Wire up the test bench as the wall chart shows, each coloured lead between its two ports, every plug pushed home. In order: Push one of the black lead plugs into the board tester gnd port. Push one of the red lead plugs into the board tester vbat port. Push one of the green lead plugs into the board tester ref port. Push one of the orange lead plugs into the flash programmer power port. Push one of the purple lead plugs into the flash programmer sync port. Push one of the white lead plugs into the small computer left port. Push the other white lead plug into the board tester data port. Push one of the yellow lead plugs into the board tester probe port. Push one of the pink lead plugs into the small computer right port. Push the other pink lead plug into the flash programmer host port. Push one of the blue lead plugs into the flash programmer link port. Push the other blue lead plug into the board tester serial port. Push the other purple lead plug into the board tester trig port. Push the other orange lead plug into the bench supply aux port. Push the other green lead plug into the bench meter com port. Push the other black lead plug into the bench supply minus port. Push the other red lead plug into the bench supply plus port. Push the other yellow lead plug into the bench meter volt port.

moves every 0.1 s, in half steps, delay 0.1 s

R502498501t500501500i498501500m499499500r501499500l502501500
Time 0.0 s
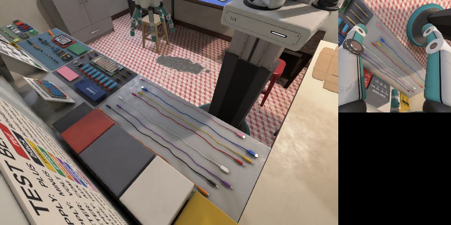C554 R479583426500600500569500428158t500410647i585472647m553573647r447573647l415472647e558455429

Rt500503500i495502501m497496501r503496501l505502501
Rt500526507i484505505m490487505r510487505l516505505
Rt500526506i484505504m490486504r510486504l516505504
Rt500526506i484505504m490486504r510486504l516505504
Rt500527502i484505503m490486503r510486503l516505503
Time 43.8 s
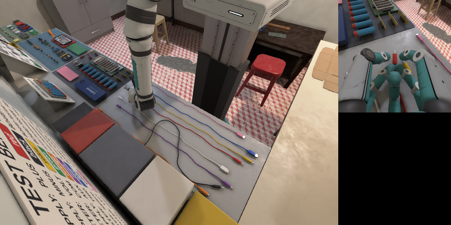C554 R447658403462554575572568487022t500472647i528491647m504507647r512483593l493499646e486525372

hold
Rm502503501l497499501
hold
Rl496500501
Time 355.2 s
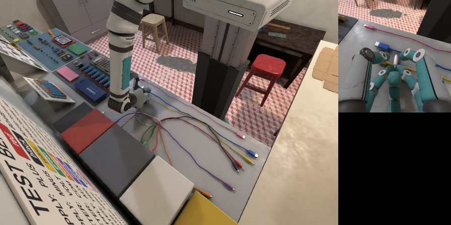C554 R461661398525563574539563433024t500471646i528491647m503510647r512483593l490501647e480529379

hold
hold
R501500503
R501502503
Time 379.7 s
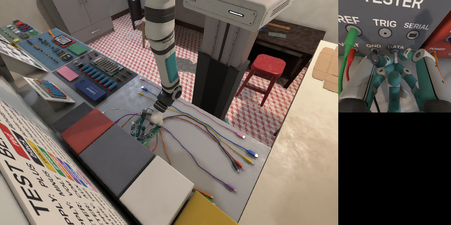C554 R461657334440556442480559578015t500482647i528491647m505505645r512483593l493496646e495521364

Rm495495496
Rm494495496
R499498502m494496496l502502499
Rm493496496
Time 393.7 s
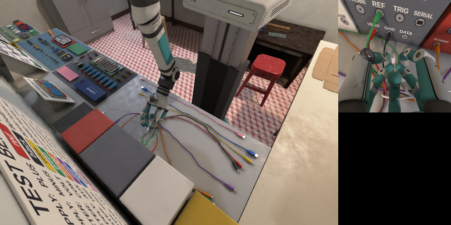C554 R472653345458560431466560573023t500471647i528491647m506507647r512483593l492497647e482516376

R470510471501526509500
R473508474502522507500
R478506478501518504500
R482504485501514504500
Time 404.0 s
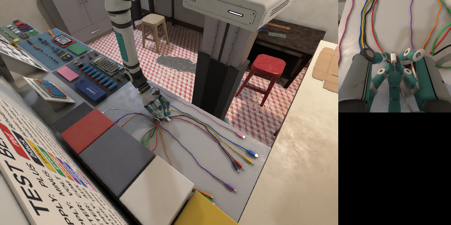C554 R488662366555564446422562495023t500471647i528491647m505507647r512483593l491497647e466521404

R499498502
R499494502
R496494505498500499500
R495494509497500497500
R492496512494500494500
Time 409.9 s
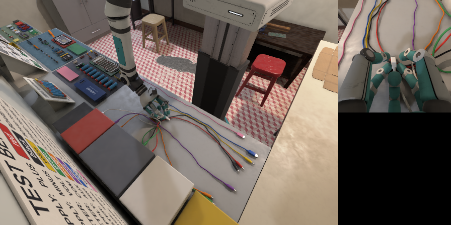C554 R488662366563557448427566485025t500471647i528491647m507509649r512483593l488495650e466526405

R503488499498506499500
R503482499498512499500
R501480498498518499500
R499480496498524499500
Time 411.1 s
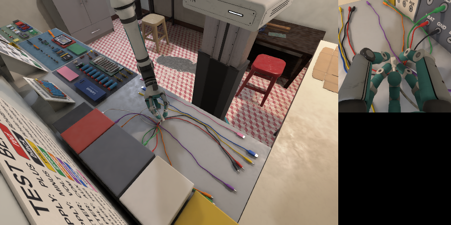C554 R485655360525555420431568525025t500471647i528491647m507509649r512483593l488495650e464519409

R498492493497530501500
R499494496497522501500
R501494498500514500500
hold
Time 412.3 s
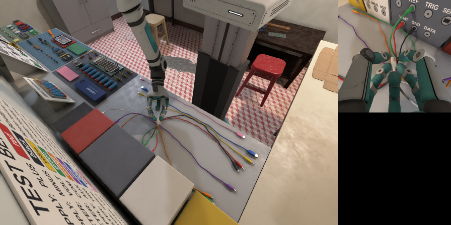C554 R481653355495555416444568547025t500471647i528491647m507509649r512483593l488495650e467518402

R483498475499536502500
R481498474499536502500
R479498474499538502500
R478500473497538501500
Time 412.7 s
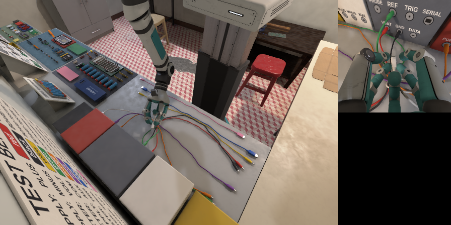C554 R476653349473554420458568560025t500471647i528491647m507509649r512483593l488495650e472519390

R476504471497536503500
R472506471495534502500
R470508471494534504500
R470508471494532506500
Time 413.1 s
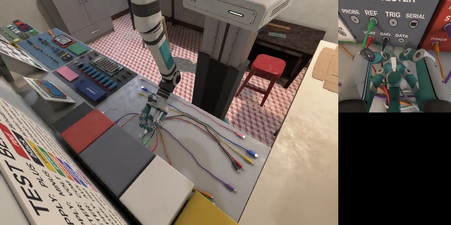C554 R470654343453551428474570567025t500471647i528491647m507509649r512483593l488495650e482522376

R474508472494524506500
R476508477494518506500
R479506480494512506500
R482504483494508504500
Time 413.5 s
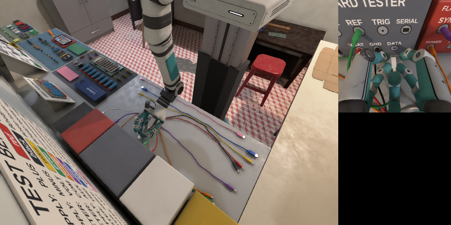C554 R464656337440546435482572567025t500471647i528491647m507509649r512483593l488495650e491526367

R489502490497504503500
R491500495497502503500
hold
hold
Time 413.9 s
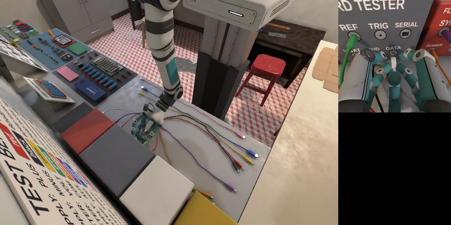C554 R462656335437543435482573566025t500471647i528491647m507509649r512483593l488495650e493529366

hold
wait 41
R498498499
R496496499
R494496498
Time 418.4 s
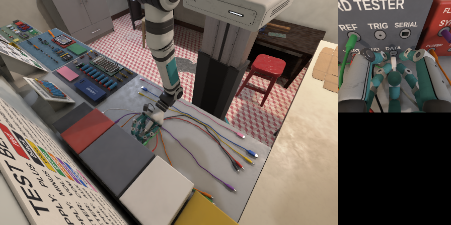C554 R462657335437543435482573566025t500471647i528491647m507509649r512483593l488495650e493529366

R493496495
R493498495
R493498495
R494498498
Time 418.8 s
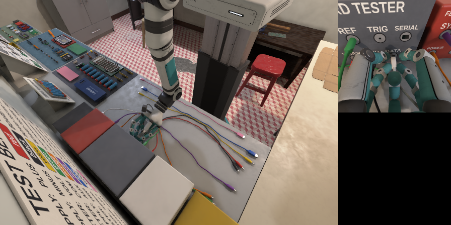C554 R460656333437543435482573566025t500471647i528491647m507509649r512483593l488495650e493528366

R496496499
R496498499
R497498497
hold
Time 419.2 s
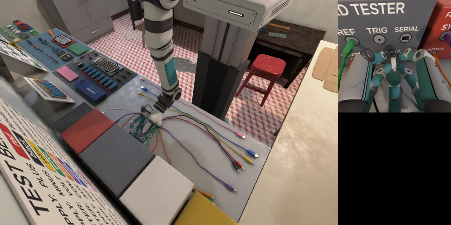C554 R460656333437543435482573566025t500471647i528491647m507509649r512483593l487495650e493528366

hold
hold
R496500501
R494500498
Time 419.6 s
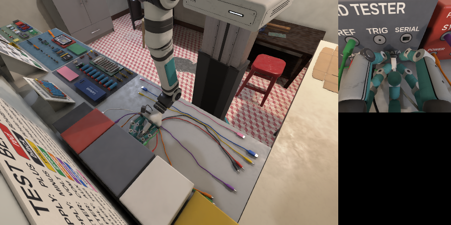C554 R460656332437543435482573566025t500471647i528491647m507510649r512483593l488495650e493528366

hold
R495498496
hold
R497498501
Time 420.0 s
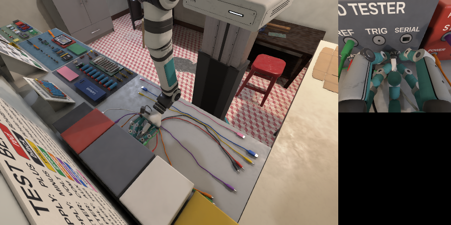C554 R459657332437543435482573566025t500471647i528491647m507510649r512483593l488495649e493528366

hold
hold
hold
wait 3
Rm495493495l510505494
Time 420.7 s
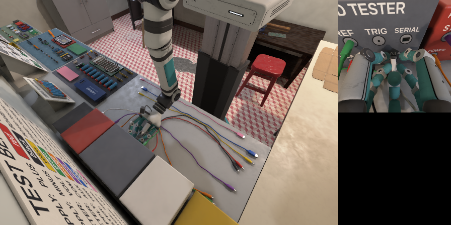C554 R459657332437543435482573566025t500471647i528491647m507510649r512483593l488495649e492528366

hold
hold
Rm493493495l508504496
hold
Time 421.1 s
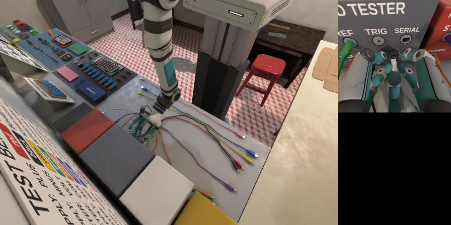C554 R459657332437543435482573566026t500471647i528491647m508509649r512483593l489495648e492528366

hold
hold
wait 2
Rt500511500i493502501
hold
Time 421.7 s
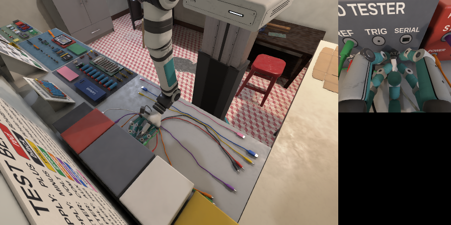C554 R459656332437543435482573566026t500471647i528491647m508509649r512483593l489495649e493528366

Ri493502500
Ri493502498
hold
Ri497501499
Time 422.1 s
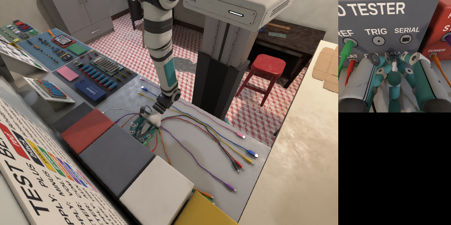C554 R459656332437543435482573566018t500482647i519494647m508509649r512483593l489495649e493528366

hold
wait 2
R495498496
R491500490
R488498487
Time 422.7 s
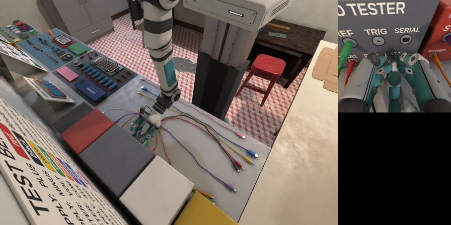C554 R458657331437543435482573566018t500482647i517494646m508509648r512483593l489496649e493528366

R490500492
R497498501t500499500l504502498
R501498504
Rt500497500
Rt500497500
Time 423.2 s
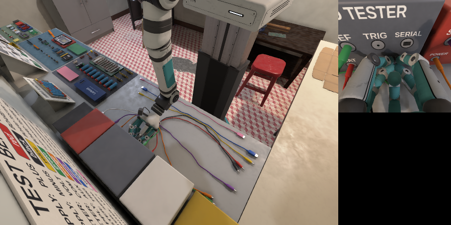C554 R457657330437543435482573566014t500483646i517494646m504505646r512483593l494498647e492528366

hold
Rt500499500
R501498503t500501500
R504496506t500503500
R507494511t500501501
R511488517503500499500
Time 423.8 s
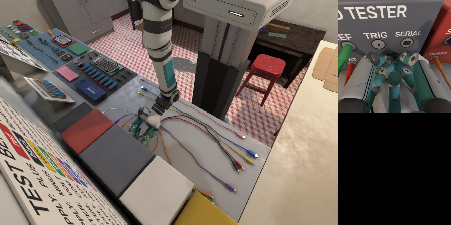C554 R458656330437543435482573566014t500483646i517494646m504505646r512483593l494498647e493528366

R517484525506498496500t500499501
R523480531510494491500
R527480539513492488500
R527480539515492486500
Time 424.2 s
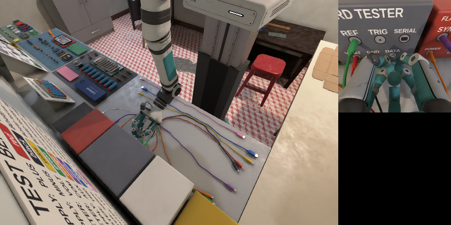C554 R462653336441549436484570569014t500482647i517494646m504505646r512483593l494498647e491523367

R525482536515492486500
R520486528513494488500
R512492521507496492500
R507494511503496497500
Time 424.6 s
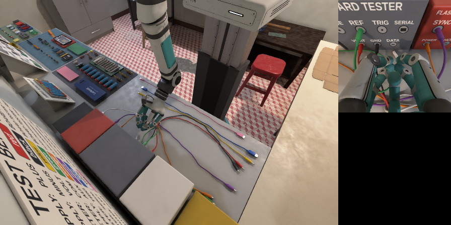C554 R467651342449560439486564575014t500482647i517494646m504505646r512483593l494498647e488513370

hold
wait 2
Rt500493500i504499500m502504501l496499501
hold
Rt500493500i504499500
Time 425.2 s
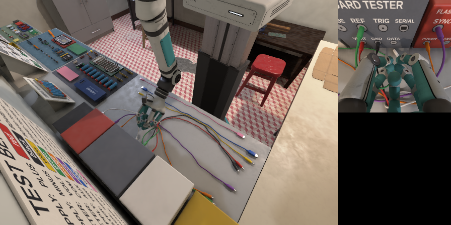C554 R467650343450561439486564576016t500481647i518494646m504505646r512483593l493497647e488511371

Rt500494500i504499500m502503501l496499501
Ri504499500l497499500
Ri505498500
Ri504498500l500500499
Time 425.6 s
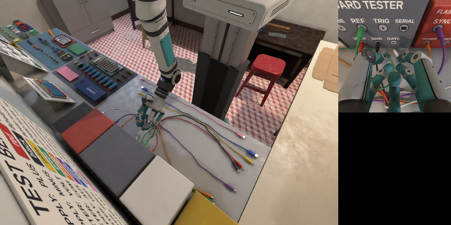C554 R467650343450561439486564576024t500472647i523493646m507509647r512483593l489496648e488511371

hold
hold
R494502500501496498500
R487508495501490498500
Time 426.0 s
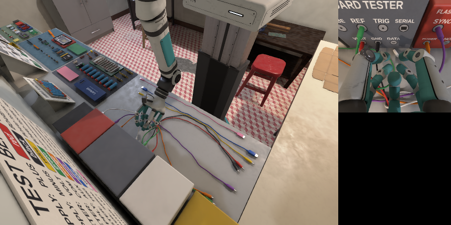C554 R467650343450561439486564576025t500471647i526491646m507510647r512483593l489496647e488511371

R477514492501480498500
R472520490503472499500
R468520489503468499500
R470520490503470497500
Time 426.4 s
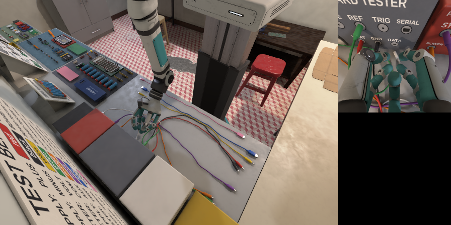C554 R463654341459563434476563574025t500471647i527491646m507510647r512483593l489496647e482513377

R475516493501476496500
R484510497501484498500
R494504500500492500500
hold
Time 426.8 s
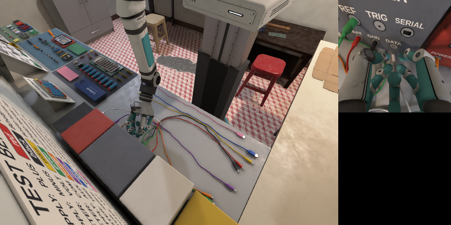C554 R458657338472564429464562570025t500471647i527491646m507510647r512483593l489496647e476515384

hold
hold
R500502500503498499500
R499508497
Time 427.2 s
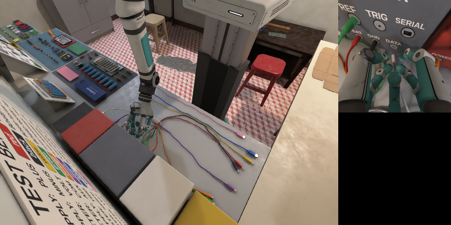C554 R458658338473564428463562569025t500471647i527491646m507510647r512483593l489496647e476516384

R498512493502498501500
R498514493502496501500
R499510496
R500506500
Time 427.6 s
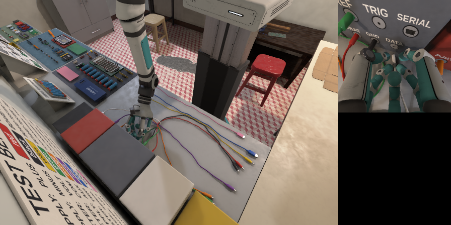C554 R458660337475566429462561570025t500471647i527491646m507510647r512483593l489496647e476517384

hold
hold
hold
R500500500
hold
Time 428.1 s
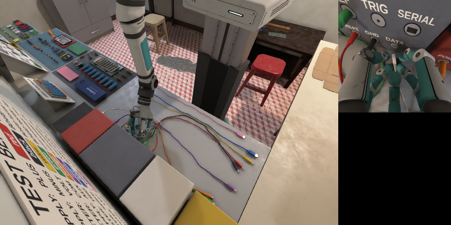C554 R458661337475566429462561570025t500471647i527491646m507510647r512483593l489496647e476518384

R500500500
hold
hold
hold
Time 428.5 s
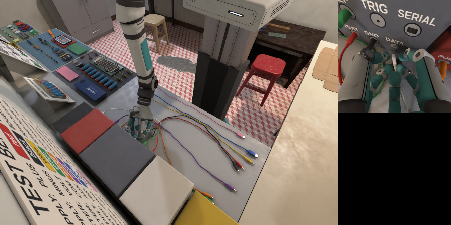C554 R457662336475566429462561570025t500471647i527491646m507510647r512483593l489496647e476519383

hold
Rm497495498l505502499
hold
hold
Rl503501499
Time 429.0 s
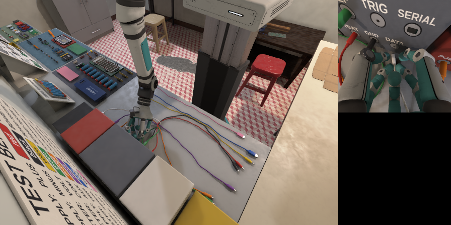C554 R457662336475566429462561570024t500471647i527491646m506507646r512483593l492497647e476519383

Rm498498499
hold
hold
hold
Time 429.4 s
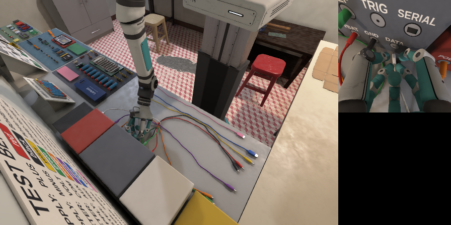C554 R457662336475566429462561570023t500471647i527491646m506507647r512483593l492497647e476519383

hold
R501496503
R501490504
R502484507500502500500
R504478512
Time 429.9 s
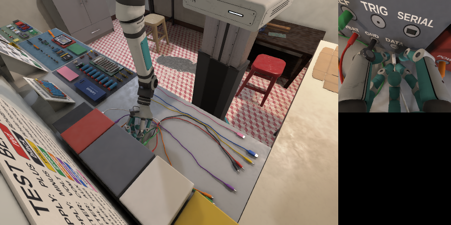C554 R457661337475566429462561570023t500471647i527491646m506507647r512483593l492497647e476518384

R505472517501504498500
R504466520503508499500
R504466525503512499500
R506468525503512499500
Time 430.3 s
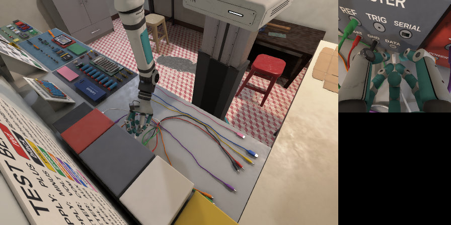C554 R458655340472567431465560572023t500471647i527491646m506507647r512483593l492497647e476512384

R504476518503508499500
R502484511503504499500
R502492507
R501496504500502500500
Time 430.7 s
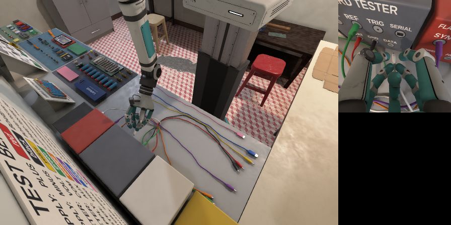C554 R459650343470568434470559575023t500471647i527491646m506507647r512483593l492497647e477506385

hold
hold
R502494507500502500500
R502488511500508500500
